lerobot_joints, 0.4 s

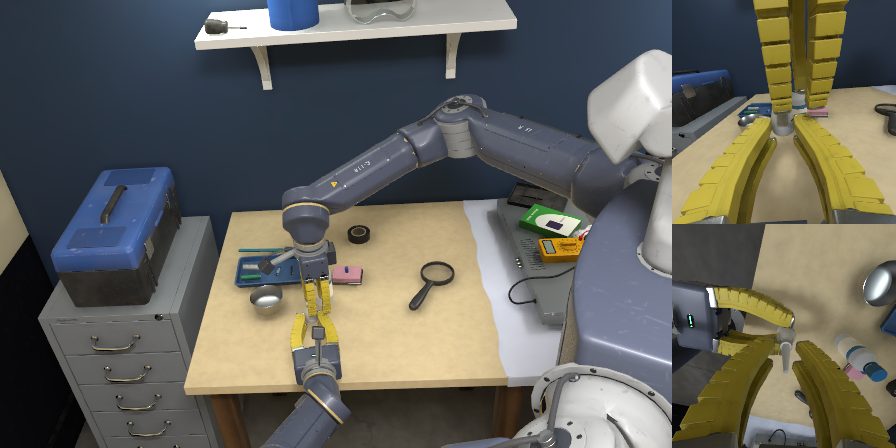R joints 83 35 -102 90 -122 89 -11, 629 -205 142, 0 0 -100, 67 -74 0, 26. L joints 57 9 -107 73 -65 -42 -26, 642 -197 96, 60 -80 0, -80 -60 0, 23. Camera 32 597 1054, 45 -68 -58, -86 -50 -8
{"right_j1.pos": 83.4, "right_j2.pos": 34.7, "right_j3.pos": -101.6, "right_j4.pos": 90.1, "right_j5.pos": -122.0, "right_j6.pos": 88.9, "right_j7.pos": -11.4, "right_grip.pos": 24, "left_j1.pos": 56.6, "left_j2.pos": 8.5, "left_j3.pos": -107.3, "left_j4.pos": 72.8, "left_j5.pos": -64.7, "left_j6.pos": -42.2, "left_j7.pos": -26.0, "left_grip.pos": 20}

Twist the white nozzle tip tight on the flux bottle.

{"right_j1.pos": 83.4, "right_j2.pos": 34.7, "right_j3.pos": -101.6, "right_j4.pos": 90.2, "right_j5.pos": -122.0, "right_j6.pos": 88.9, "right_j7.pos": -11.5, "right_grip.pos": 0, "left_j1.pos": 56.7, "left_j2.pos": 8.5, "left_j3.pos": -107.3, "left_j4.pos": 72.8, "left_j5.pos": -64.7, "left_j6.pos": -42.2, "left_j7.pos": -26.0, "left_grip.pos": 1}
